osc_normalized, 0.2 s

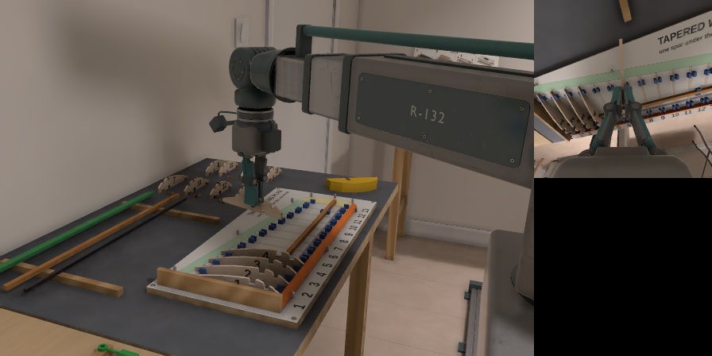R 538 -334 84, 0 0 -100, -28 -96 0, 3. Camera 171 502 397, 36 -89 -29, -92 -39 2

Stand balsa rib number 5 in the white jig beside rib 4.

[-0.146, 0.142, -0.009, 0.002, 0.012, 0.213, 1.00]
